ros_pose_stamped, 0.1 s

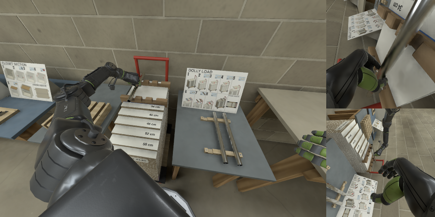R 384 -162 385, 64 45 -63, -45 88 17, 57, tips 15 11 124, 21 83 125, 3 82 126, -12 82 122, -28 84 110. L 502 638 170, 51 29 -81, -50 86 -1, 9, tips 16 -30 124, 15 -63 125, 7 -45 63, -10 -42 56, -22 -42 51. Base. Head 39 46. Camera 84 52 634, 54 44 -72, 63 -78 0
right_pose: {position: {x: 0.3837, y: -0.1625, z: 0.3849}, orientation: {x: -0.174, y: 0.886, z: 0.175, w: 0.393}}
right_gripper: {position: 0.0567}
right_thumb: {thumb_x: 0.0155, thumb_y: 0.0107, thumb_z: 0.1243}
right_index: {index_x: 0.0213, index_y: 0.0827, index_z: 0.1254}
right_middle: {middle_x: 0.0034, middle_y: 0.0820, middle_z: 0.1258}
right_ring: {ring_x: -0.0124, ring_y: 0.0824, ring_z: 0.1218}
right_little: {little_x: -0.0276, little_y: 0.0844, little_z: 0.1095}
left_pose: {position: {x: 0.5023, y: 0.6381, z: 0.1699}, orientation: {x: -0.249, y: 0.919, z: 0.075, w: 0.297}}
left_gripper: {position: 0.0089}
left_thumb: {thumb_x: 0.0156, thumb_y: -0.0299, thumb_z: 0.1240}
left_index: {index_x: 0.0153, index_y: -0.0629, index_z: 0.1251}
left_middle: {middle_x: 0.0067, middle_y: -0.0448, middle_z: 0.0631}
left_ring: {ring_x: -0.0099, ring_y: -0.0422, ring_z: 0.0559}
left_little: {little_x: -0.0217, little_y: -0.0417, little_z: 0.0507}
base: {forward: 0.0000, left: 0.0000, turn_left: 0.000}
head: {pan: 0.680, tilt: 0.799}

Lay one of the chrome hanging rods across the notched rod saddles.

right_pose: {position: {x: 0.3837, y: -0.1626, z: 0.3850}, orientation: {x: -0.173, y: 0.886, z: 0.175, w: 0.393}}
right_gripper: {position: 0.0569}
right_thumb: {thumb_x: 0.0156, thumb_y: 0.0102, thumb_z: 0.1245}
right_middle: {middle_x: 0.0034, middle_y: 0.0822, middle_z: 0.1258}
right_ring: {ring_x: -0.0123, ring_y: 0.0826, ring_z: 0.1218}
right_little: {little_x: -0.0271, little_y: 0.0838, little_z: 0.1095}
left_pose: {position: {x: 0.5008, y: 0.6386, z: 0.1672}, orientation: {x: -0.249, y: 0.919, z: 0.076, w: 0.297}}
left_gripper: {position: 0.0000}
left_thumb: {thumb_x: 0.0166, thumb_y: -0.0481, thumb_z: 0.1180}
left_index: {index_x: 0.0183, index_y: -0.0452, index_z: 0.1188}
left_middle: {middle_x: 0.0066, middle_y: -0.0443, middle_z: 0.0635}
left_ring: {ring_x: -0.0104, ring_y: -0.0417, ring_z: 0.0565}
left_little: {little_x: -0.0211, little_y: -0.0413, little_z: 0.0509}
base: {forward: -0.0001, left: 0.0001, turn_left: 0.001}
